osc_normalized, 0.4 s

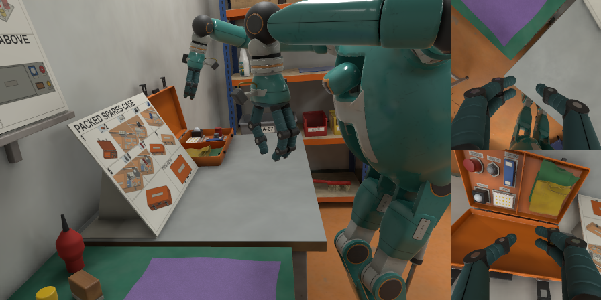R 587 -298 229, 31 -8 -95, 2 100 -7, 29, tips 0 -24 145, 12 23 147, -12 23 146. L 446 331 187, -1 0 -100, 44 -90 -1, 32, tips 0 25 145, 12 -24 147, -12 -24 147. Base. Camera 601 974 400, -9 -95 -30, -99 13 -9

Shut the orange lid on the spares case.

[0.218, -0.152, 0.108, -0.337, -0.065, 0.743, 0.53, 0.000, 0.000, 0.000, 0.000, 0.000, 0.000, 0.000, 0.000, 0.000, 0.000, 0.000, 0.000, 0.000, 0.000, 0.000, 0.50, 0.000, 0.000, 0.000, 0.000, 0.000, 0.000, 0.000, 0.000, 0.000, 0.000, 0.000, 0.000]
